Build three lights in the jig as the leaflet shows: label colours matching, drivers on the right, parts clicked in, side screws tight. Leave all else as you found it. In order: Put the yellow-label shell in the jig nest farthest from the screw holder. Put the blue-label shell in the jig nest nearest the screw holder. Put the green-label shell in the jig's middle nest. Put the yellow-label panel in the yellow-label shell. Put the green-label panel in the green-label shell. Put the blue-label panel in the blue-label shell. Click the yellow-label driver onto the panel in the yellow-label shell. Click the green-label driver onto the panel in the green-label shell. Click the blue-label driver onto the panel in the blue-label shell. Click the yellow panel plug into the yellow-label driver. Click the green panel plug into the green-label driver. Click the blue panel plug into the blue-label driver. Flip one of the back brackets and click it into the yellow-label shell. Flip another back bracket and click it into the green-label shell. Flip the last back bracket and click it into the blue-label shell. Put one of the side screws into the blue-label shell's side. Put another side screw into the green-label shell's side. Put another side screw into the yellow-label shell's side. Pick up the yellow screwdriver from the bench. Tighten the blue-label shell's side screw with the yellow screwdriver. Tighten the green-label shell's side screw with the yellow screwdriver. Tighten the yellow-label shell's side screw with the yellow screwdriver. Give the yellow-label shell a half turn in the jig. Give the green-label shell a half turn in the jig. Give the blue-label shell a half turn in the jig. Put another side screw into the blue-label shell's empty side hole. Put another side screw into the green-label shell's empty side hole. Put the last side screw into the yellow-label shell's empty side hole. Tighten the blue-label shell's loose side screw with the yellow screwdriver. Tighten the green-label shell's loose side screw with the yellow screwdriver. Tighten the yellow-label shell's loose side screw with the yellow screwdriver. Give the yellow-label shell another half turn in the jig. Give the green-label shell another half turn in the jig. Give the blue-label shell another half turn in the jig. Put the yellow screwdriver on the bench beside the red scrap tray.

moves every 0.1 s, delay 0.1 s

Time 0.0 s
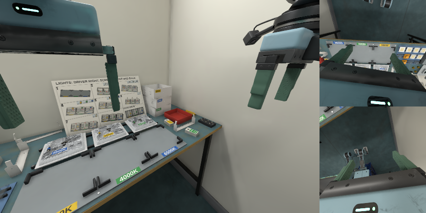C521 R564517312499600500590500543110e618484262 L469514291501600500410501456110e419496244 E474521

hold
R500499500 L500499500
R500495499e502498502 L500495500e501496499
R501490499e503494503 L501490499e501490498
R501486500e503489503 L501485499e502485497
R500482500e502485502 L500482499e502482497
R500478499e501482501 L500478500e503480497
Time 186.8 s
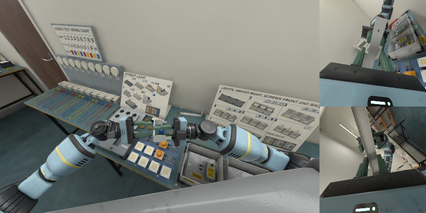C542 R495593320400500495502587450027e617595284 L494597327600500505503587450040e395603262 E492542

L509500501
hold
hold
L500500499500500500460
hold
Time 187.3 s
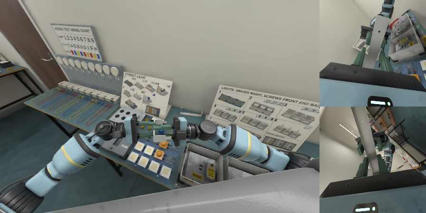C542 R495593320400500495502587450027e617595284 L497597327600500505503587450034e396604263 E492542

L500500500
hold
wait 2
R500500500500500500520
hold
hold
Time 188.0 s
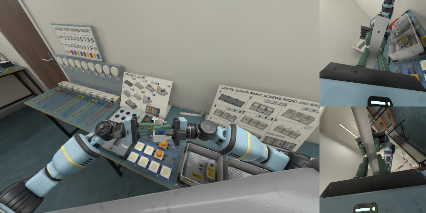C542 R495593320400500495502587450035e617595284 L497597327600500505502587450027e396603263 E492542

hold
R508500500
R523500501
R537501500502498498500 L493501499501501502500
R544503498504496496500e526481483 L481503499503503506500
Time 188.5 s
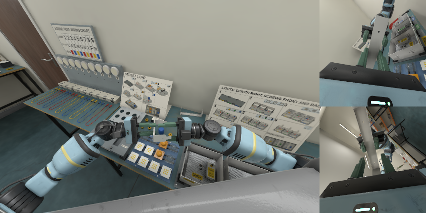C542 R502593320400500495503587450047e620594281 L497597327600500505502587450027e396603263 E492542

R536507493507491492500e521478493 L477506499506506512500
R518513488511486487500e509481508 L484510500509510519500
R508518487514483483500e500483517 L490514501511512523500
R509521491514483480500 L492513502511513525500
R514523495514485478500 L491513501511513525500
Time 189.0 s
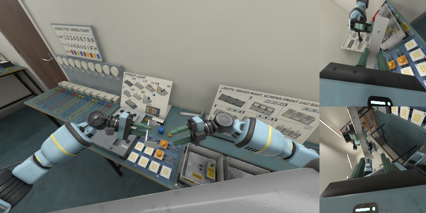C542 R516601315408529473536590474047e627582282 L488602327593535490463587468027e390590272 E492542

R518524500513487477500 L491514501511512525500
R523523506513489476500 L490513502512512525500
R528521511513490475500 L490512503512513525500
R533519516513492474500 L489512503512513525500
R536515521513495473500 L489511503512512525500
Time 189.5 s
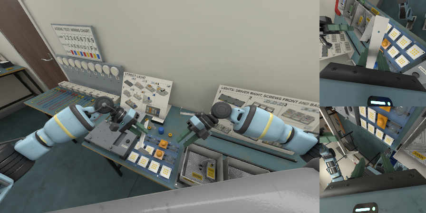C542 R530613320438572469574567505047e626574290 L482610328563576483423564499027e393576284 E492542

R538510524513497473500 L488511504511512525500
R541505527513499473500 L488510504511512525500
R544500530513501473500 L487509505511512524500
R545495531513502474500 L488508505512513524500
R540492528512503477500 L489507504511512522500
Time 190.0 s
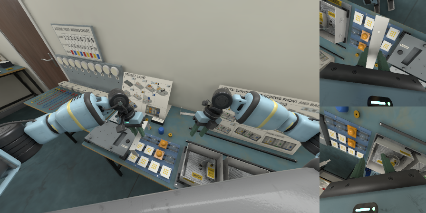C542 R550615333477596488595525516047e625567294 L476615330524597491407525525027e399567292 E492542

R533491523510503481500 L491505504508509518500
R521493515506502488500e499490504 L494503503505505511500
R509496506503501495500 L498501501502502505500
R502499501
L500500500
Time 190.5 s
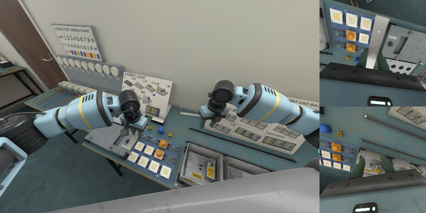C542 R562611342500600501599500514047e625562296 L473617332500600500407500538027e405562296 E492542

hold
hold
hold
R499501499
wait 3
B500499497
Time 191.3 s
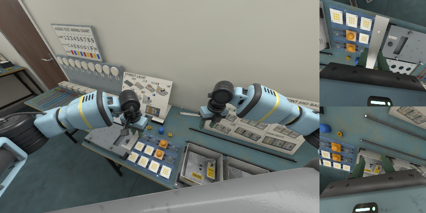C542 R562612342500600501599500514047e625562296 L473617332500600500407500538027e405562296 E492542

B499494489
B497488477
B495481465
B494476455
B492472447
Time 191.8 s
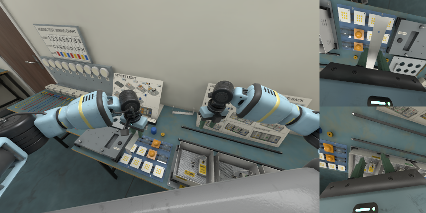C542 R562612341500600501599500514047e623562298 L473617332500600500407501538027e403562295 E492542

B491469440
B491466436
B490465434
B490466436
B491468439
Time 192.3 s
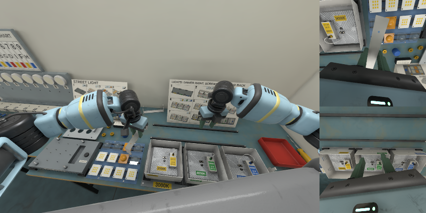C542 R562612341500600501599500514047e621562299 L473617332500600499407500538027e401562294 E492542

B492471444
B493475451
B495480461
B496486472
B498492484
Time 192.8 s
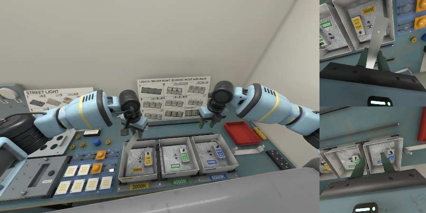C542 R562612342499600501599500514047e624562296 L473617332500600500407500538027e404562296 E492542

hold
hold
hold
hold
hold
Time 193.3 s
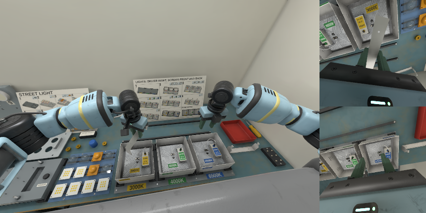C542 R562612341500600501599500514047e625562296 L473617332500600500407500538027e405562296 E492542

hold
hold
hold
L499499492500493500500
L498498484500486500500
L497498477500481500500
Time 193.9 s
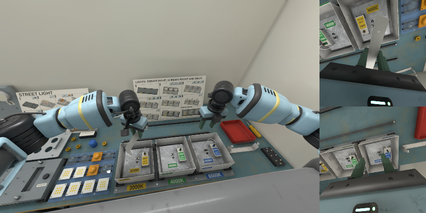C542 R562612342500600501599500514047e625562296 L473616329500600500405500531027e403562295 E492542

L496498473500478500500
L497498472500477500500
L497499474500478500500
L498506482499484500500
L499512491499492500500
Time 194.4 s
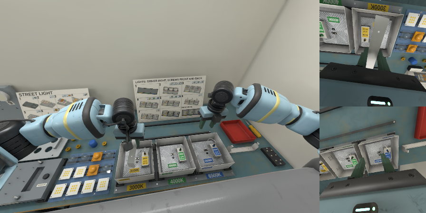C542 R562612342500600501599500514047e625562296 L471616317500600501400500495027e399564292 E492542

L500510496500497500500
L500503499500499500500
hold
hold
L500500500
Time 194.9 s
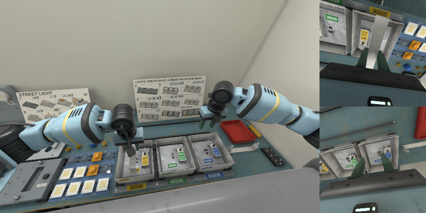C542 R562612342500600501599500514047e625562296 L471619314500600500401500487027e398566291 E492542

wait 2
L498508498
L497516497499499499500
L497519498
L499518500
L500518500
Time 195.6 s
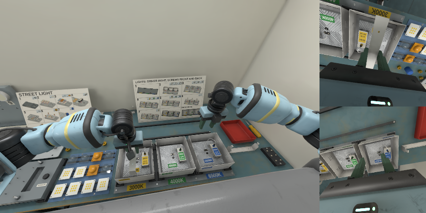C542 R562612342500600501599500514047e625562296 L470626314501600499401501486027e397570290 E492542

L501520500
L500522500
L500524500
L500519500
L500513500
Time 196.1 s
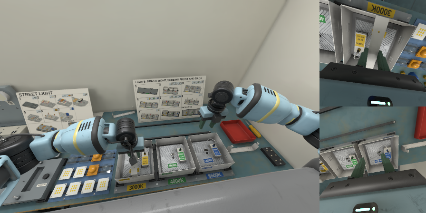C542 R562612342500600501599500514047e625562296 L470637314501600499401501487027e398575288 E492542

L500510500
L500509500
L500505500
L500502500
hold
hold
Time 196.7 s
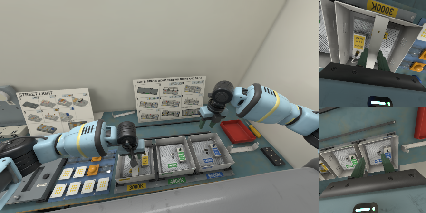C542 R562612342500600501599500514047e625562297 L470641314501600499401501487027e398577288 E492542

L500506500
L500509500
L500509500
hold
L500505500
L500502500
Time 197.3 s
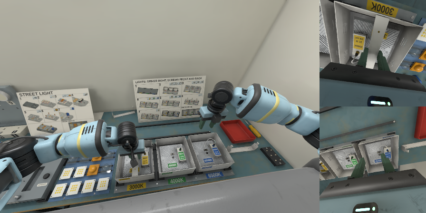C542 R562612342500600501599500514047e625562297 L470641314501600499401501487027e399577288 E492542

L500501500
hold
hold
hold
hold
R511504498500509500497 L500501500500500500516
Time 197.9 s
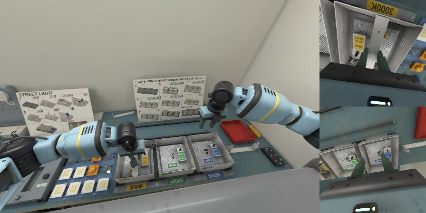C542 R562612342500600501599500514047e625562297 L470641314501600499401501487027e398577287 E492542

R522507497500518500500
R530509495500525500500
R534510494500528500500 L500497500
R536512494499529500500 L500485500
R535511494499530500500 L500472500
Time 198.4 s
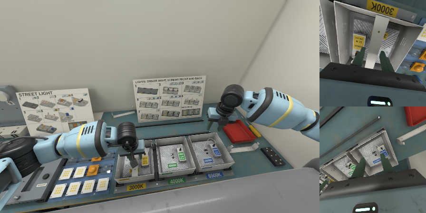C542 R576616339500600501597500475044e634561286 L470640313501600499401501487043e398576288 E492542

R535511494500530500500 L500468500
R536512494500530500500 L500472500
R536512494500529500500 L500484500
R536511494500529500500
R536511494500530500500
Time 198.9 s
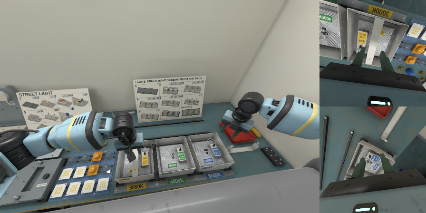C542 R593622336500600500572500431044e640558276 L470628314501600499401501487043e397571289 E492542

R536511495500530500500 L500500500
R536513494500530500500
R534517494500528500500
R527529495500522500500
R519540497500516500500
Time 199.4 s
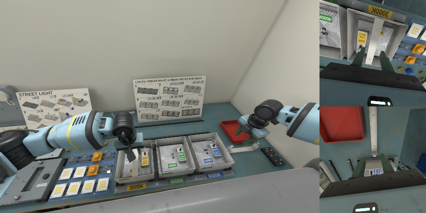C542 R613629333500600500524500403044e644553266 L470628314501600499401501487043e397571289 E492542

R510539499500508500500
R503531500
R500517500
R500506500500500500500
hold
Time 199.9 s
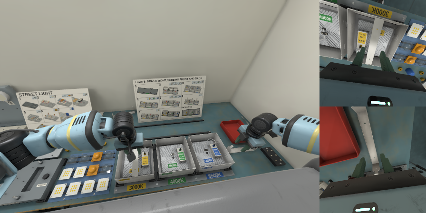C542 R618646332500600500510500401044e643558267 L470628314501600499401501487043e397571289 E492542

R499499500
hold
hold
hold
R500510500500500500494
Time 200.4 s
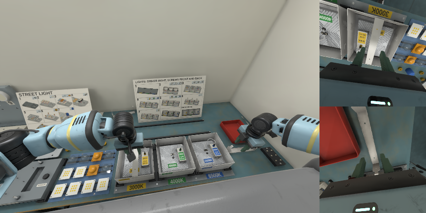C542 R618646332500600500510500400044e643558267 L470628314501600499401501487043e397571289 E492542

R500520500500499500500
R500525500e496508508
R500523501
R500518501
R500514499
